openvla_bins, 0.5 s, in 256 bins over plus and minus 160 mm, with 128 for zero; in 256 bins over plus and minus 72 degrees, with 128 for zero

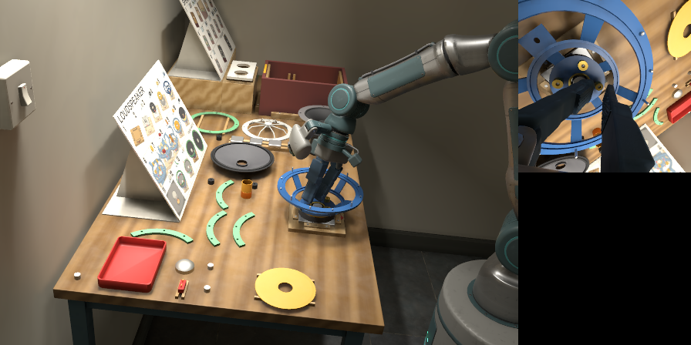R 123 59 1322, -34 90 26, -72 -8 -69, 19. Base. Camera 762, 8 -87 -49

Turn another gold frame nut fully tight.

128 127 128 133 66 94 53 128 128 128
